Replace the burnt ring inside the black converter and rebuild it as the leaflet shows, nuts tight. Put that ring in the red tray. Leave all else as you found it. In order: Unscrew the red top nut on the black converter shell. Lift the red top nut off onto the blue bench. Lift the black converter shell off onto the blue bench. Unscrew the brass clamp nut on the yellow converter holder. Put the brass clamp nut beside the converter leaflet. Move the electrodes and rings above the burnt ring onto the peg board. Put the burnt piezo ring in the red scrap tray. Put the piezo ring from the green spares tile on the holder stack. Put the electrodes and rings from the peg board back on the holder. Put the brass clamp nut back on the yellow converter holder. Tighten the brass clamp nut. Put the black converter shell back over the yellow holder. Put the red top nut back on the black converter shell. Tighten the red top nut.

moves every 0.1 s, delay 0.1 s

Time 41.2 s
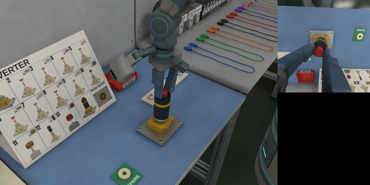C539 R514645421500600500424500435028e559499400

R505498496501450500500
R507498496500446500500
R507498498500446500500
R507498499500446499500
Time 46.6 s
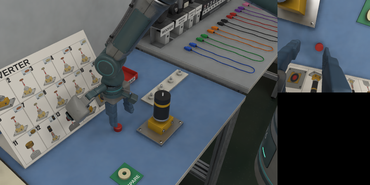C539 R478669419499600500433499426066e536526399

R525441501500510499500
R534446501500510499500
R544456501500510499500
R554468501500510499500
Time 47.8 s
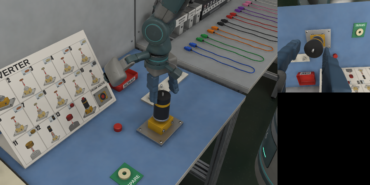C539 R511651420500600500414500448066e554503400

R504500501500500500478
hold
hold
hold
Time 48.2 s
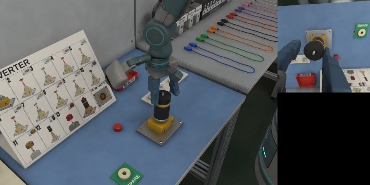C539 R511651420500600500414500448054e554503401

hold
hold
R501497499
R501494499
R501490499
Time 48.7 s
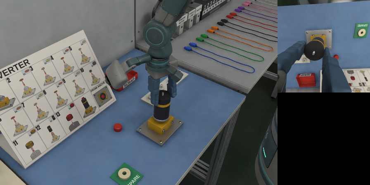C539 R511651420500600500414500448053e555503401

R501488500
R501490500
hold
hold
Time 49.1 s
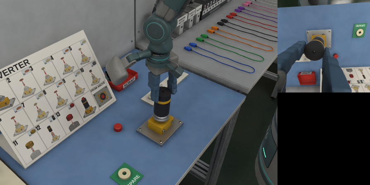C539 R511647420500600500414500448053e557501400

hold
R501487499
R501474499
R502464499
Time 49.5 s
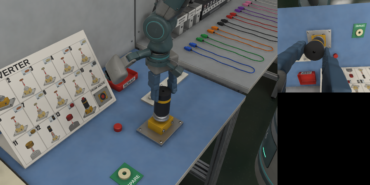C539 R511644420500600500414500448053e560498398

R502461499
R501461500
R499464499
R492475493
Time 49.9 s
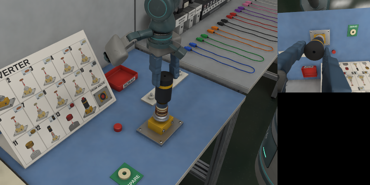C539 R511628420500600500414500448053e569490394

R483490485
R472509478
R466524473
R467536473
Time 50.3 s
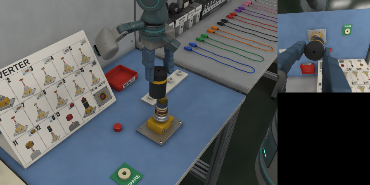C539 R502627413501600500414501448053e561494391

R472543477
R478548482
R483551486
R490552490
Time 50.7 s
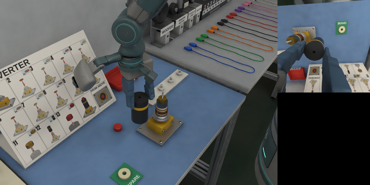C539 R490647404501600500414501448053e545509389

R495549495
R498537498
R500523500
R502511500
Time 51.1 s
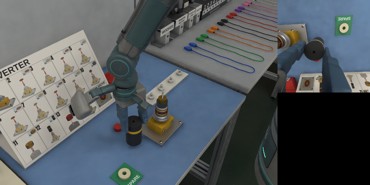C539 R488666402501600500414500448053e537521390

R502505500
hold
hold
R501500500500500501514
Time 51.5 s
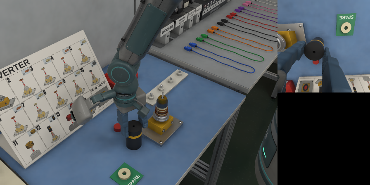C539 R488668402500600500414500448053e536522390

hold
R501499500500500500511
R500498500
R499496499
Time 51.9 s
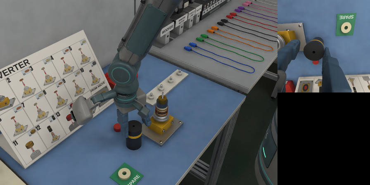C539 R488669402500600500414500448067e536522390

R500485499
R501473500500504500476
R507466505500521501500
R513466510500540501500
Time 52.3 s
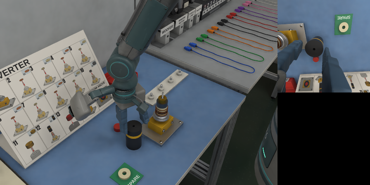C539 R488661402500600500411500454042e541515390

R519468516499549502500
R523472520499551502500
R526476523500552501500
R528479524501552501500
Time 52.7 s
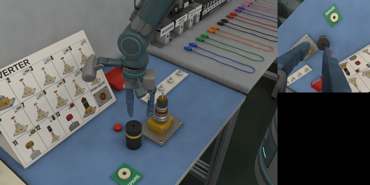C539 R496648409497600500403497525042e551504393

R529481525502551501500
R530483525502551500500
R531487526501551500500
R530491525502549500500
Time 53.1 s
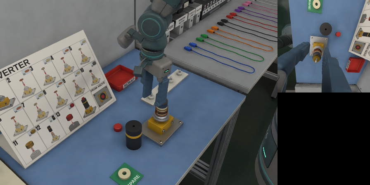C539 R508641420497600504450495586042e561496397

R524498520502541500500
R517506514501531499500
R509516507501517499500
R503523502
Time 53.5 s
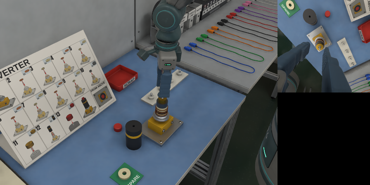C539 R517641428499600506504494600042e562497401

R501524499
R501519499
R501511499
R501504499
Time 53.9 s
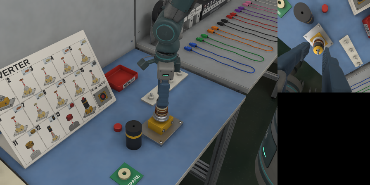C539 R517651428500600507505493600042e557502403

hold
hold
R500499498
R500500496500500500474
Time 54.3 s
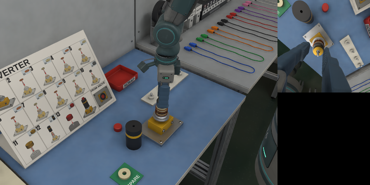C539 R517652428500600507505493600042e557502403

hold
hold
hold
R501499499500496500500
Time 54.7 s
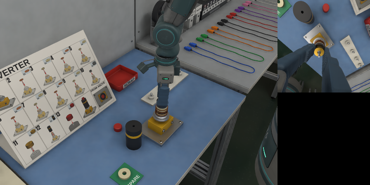C539 R517652427500600507505493600026e556502403

R498499499500476500500
R496499498500454500500
R495499497500444500500
R495499496500443500500
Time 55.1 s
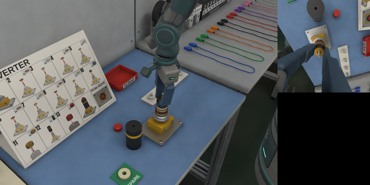C539 R515652427497600506450493586026e557502403

R496499494500444500500
R497499494500444500500
R499499493500444500500
R500499493499444500500
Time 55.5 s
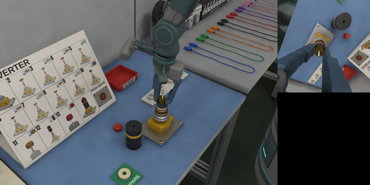C539 R514652424493600502402493519026e557502403

R501499493499444500500
R503499493500443500500
R504499493500442500500
R505499494500441500500
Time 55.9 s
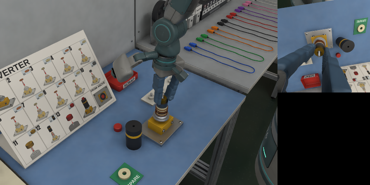C539 R514652422494600496422493438026e557502404

R506499495500441499500
R507499497500442499500
R507499498500442499500
R507499500500441499500
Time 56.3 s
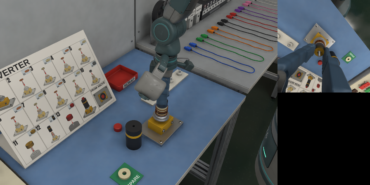C539 R517652420499600493498493400026e557503404

R507499501501441500500
R507499503501441500500
R506499504501442499500
R505499505501442499500
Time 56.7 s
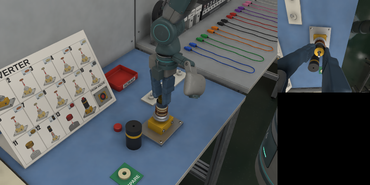C539 R520652422505600495576493436026e557503404

R503499506501442500500
R502499506501441500500
R500499506501441500500
R499499506501442500500
